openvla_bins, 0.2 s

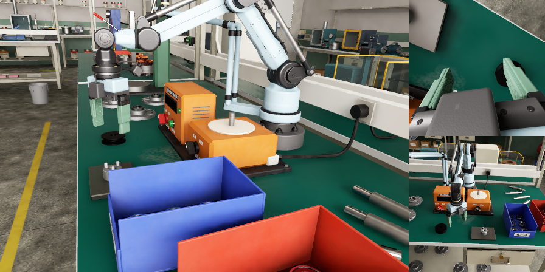R -243 -30 802, -3 94 34, -84 -21 50, 86. Camera 1137, 3 -94 -34

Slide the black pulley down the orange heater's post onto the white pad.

119 122 161 128 128 128 234
